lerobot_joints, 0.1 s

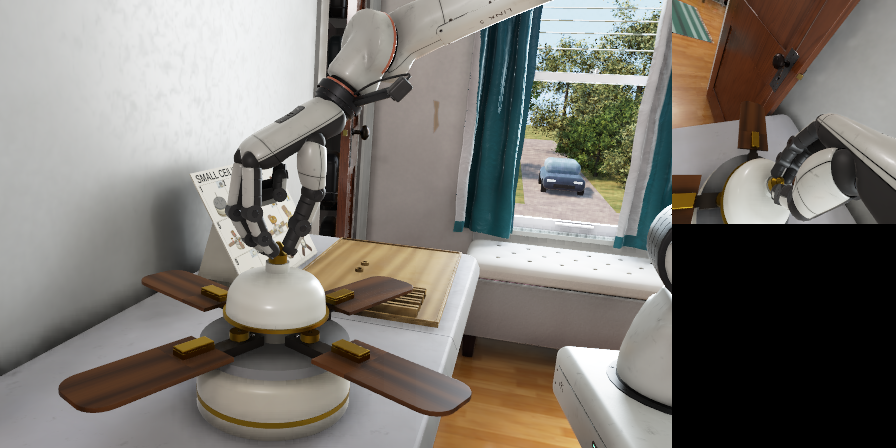R joints 14 -1 115 22 48 -72, 579 -26 227, -1 1 -100, 91 41 -1, 7, tips 19 53 176, 33 79 176, 9 83 178, -14 59 86, -31 57 78. Torso joints 417. Base. Camera 436 722 432, 9 -97 -23, -99 -10 5
{"j1.pos": 14.1, "j2.pos": -1.1, "j3.pos": 115.5, "j4.pos": 22.4, "j5.pos": 48.1, "j6.pos": -72.4, "grip.pos": 5, "thumb_x.pos": 19.2, "thumb_y.pos": 52.9, "thumb_z.pos": 176.1, "index_x.pos": 33.4, "index_y.pos": 79.1, "index_z.pos": 176.2, "middle_x.pos": 8.9, "middle_y.pos": 82.7, "middle_z.pos": 178.1, "ring_x.pos": -14.4, "ring_y.pos": 58.6, "ring_z.pos": 86.1, "little_x.pos": -30.7, "little_y.pos": 56.9, "little_z.pos": 78.4, "t1.pos": 416.9, "forward.pos": 0.0, "left.pos": 0.0, "turn_left.pos": 0.0}

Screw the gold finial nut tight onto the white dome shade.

{"j1.pos": 10.5, "j2.pos": -3.9, "j3.pos": 119.3, "j4.pos": 14.6, "j5.pos": 38.5, "j6.pos": -49.6, "grip.pos": 0, "thumb_x.pos": 23.2, "thumb_y.pos": 69.9, "thumb_z.pos": 171.1, "index_x.pos": 32.4, "index_y.pos": 76.1, "index_z.pos": 176.2, "middle_x.pos": 8.5, "middle_y.pos": 71.2, "middle_z.pos": 173.0, "ring_x.pos": -14.8, "ring_y.pos": 58.9, "ring_z.pos": 85.5, "little_x.pos": -30.2, "little_y.pos": 56.8, "little_z.pos": 78.4, "t1.pos": 416.2, "forward.pos": 0.0, "left.pos": -0.2, "turn_left.pos": 0.0}
